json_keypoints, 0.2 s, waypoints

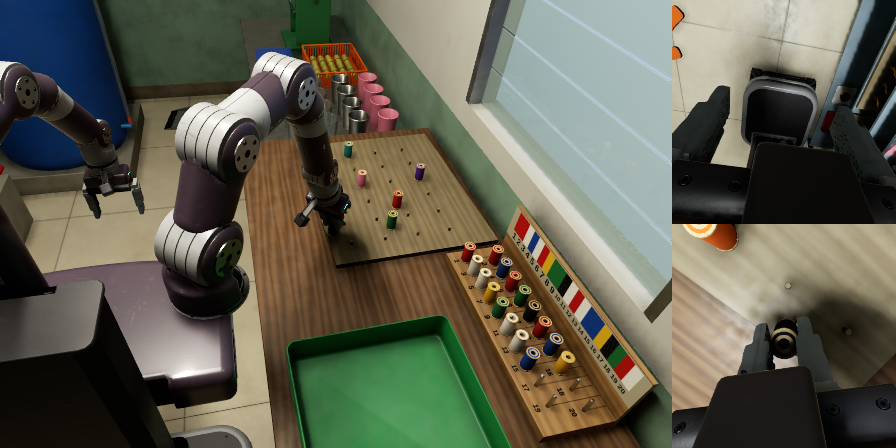R 381 -476 55, 25 -22 -94, -66 -75 0, 24. L 514 51 55, 0 0 -100, 0 -100 0, 94. Base. Camera -461 -263 862, 71 -18 -68, -21 -98 5
{"right": {"points": [351.6, -448.9, 168.0, 396.1, -459.0, 54.8, 366.7, -492.2, 54.9]}, "left": {"points": [514.6, 51.4, 174.8, 514.4, -5.6, 54.8, 514.5, 108.4, 54.8]}, "base": [0.0, 0.0, 0.000]}

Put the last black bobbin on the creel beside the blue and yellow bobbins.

{"right": {"points": [350.3, -450.0, 202.0, 393.9, -461.3, 88.9, 366.5, -492.2, 89.0]}, "left": {"points": [513.9, 50.9, 175.2, 513.8, -6.2, 55.2, 513.9, 107.8, 55.1]}, "base": [0.3, 0.0, 0.000]}
